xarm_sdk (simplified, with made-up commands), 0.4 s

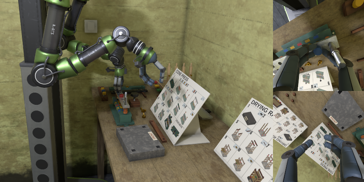R 433 -190 334, 42 4 -91, -82 43 -37, 29, tips 0 -24 146, 12 23 146, -12 23 146. L 251 218 130, -1 -4 -100, 26 97 -4, 14, tips 0 17 144, 12 -14 146, -12 -15 146. Base. Camera 345 -1281 700, 1 93 -36, 100 1 5
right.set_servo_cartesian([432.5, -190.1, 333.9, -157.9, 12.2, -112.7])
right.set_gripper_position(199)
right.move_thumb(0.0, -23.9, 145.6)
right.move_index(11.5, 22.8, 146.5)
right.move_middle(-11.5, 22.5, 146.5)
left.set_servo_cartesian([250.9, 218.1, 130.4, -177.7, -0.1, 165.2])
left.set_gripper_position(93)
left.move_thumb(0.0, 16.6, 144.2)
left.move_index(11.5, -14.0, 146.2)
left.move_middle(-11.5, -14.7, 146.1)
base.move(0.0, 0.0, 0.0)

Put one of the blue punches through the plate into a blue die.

right.set_servo_cartesian([432.7, -190.1, 333.8, -158.0, 12.2, -112.7])
right.set_gripper_position(200)
right.move_thumb(0.0, -23.4, 145.4)
right.move_index(11.5, 22.3, 146.1)
right.move_middle(-11.5, 21.9, 145.9)
left.set_servo_cartesian([252.5, 218.3, 160.2, -177.7, -0.1, 164.4])
left.set_gripper_position(127)
left.move_thumb(0.0, 20.0, 144.6)
left.move_index(11.5, -17.1, 146.5)
left.move_middle(-11.5, -17.9, 146.5)
base.move(0.0, 0.1, 0.0)
